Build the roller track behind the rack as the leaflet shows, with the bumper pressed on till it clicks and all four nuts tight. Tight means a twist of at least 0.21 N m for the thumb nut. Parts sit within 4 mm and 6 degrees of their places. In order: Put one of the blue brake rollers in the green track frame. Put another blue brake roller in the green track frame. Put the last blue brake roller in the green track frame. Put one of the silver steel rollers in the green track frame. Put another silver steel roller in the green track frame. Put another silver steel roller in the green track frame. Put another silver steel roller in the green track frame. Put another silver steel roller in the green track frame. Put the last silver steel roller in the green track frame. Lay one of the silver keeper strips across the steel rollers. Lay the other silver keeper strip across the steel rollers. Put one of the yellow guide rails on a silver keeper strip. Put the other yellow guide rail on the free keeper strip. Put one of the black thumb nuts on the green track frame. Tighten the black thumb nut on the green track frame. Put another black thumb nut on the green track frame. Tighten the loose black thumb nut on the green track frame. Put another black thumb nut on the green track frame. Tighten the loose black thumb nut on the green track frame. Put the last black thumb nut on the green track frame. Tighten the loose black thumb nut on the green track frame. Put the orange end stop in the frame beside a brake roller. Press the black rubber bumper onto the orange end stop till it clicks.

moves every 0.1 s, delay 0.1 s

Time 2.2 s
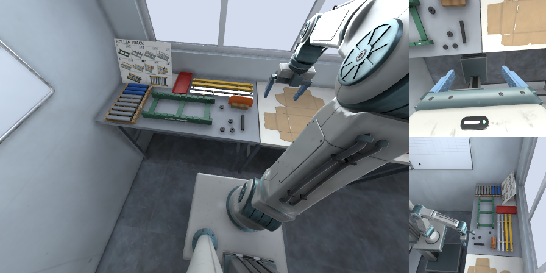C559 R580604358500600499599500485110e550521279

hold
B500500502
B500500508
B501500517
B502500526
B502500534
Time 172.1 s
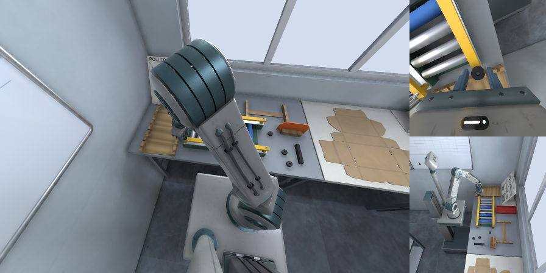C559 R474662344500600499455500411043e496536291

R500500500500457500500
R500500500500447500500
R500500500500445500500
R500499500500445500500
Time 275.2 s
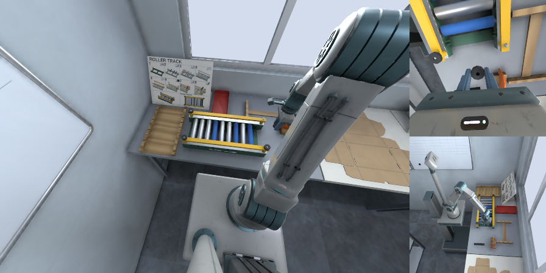C559 R594651356500600499516501599031e560530302

R481500534500470500500
R483500531500473500500
R486501526501477500500
R490503519501483501500
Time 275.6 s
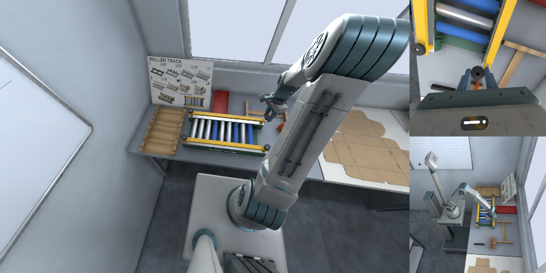C559 R587651370501600499475501597031e560534308

R493506513500488501500
R496509507500494500500
R498510503
R500508500e498503505
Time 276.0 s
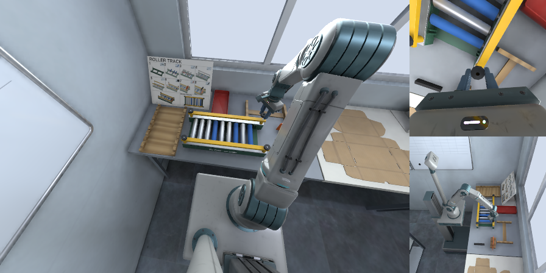C559 R584654374500600499461501592031e561537312

R501506499
R500503500
hold
hold
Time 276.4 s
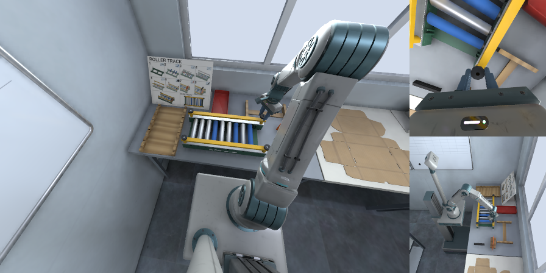C559 R584656374500600499461501592031e561538314

R501500500
R503500501
R505501502
R506501502
R506501502
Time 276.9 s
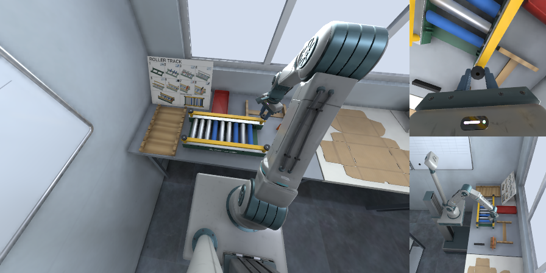C559 R585656375500600499461501592031e562538314

R505502501
R504503501
R504504502
R503505502
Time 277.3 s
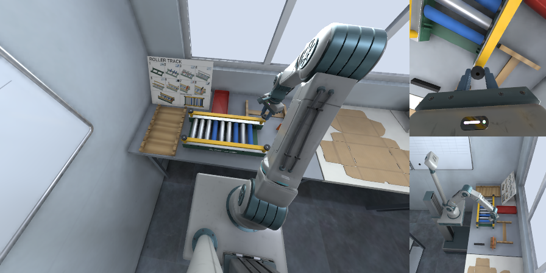C559 R587657375500600499461501592031e563539315

R501505501
R500505500
R500506499
R500507500
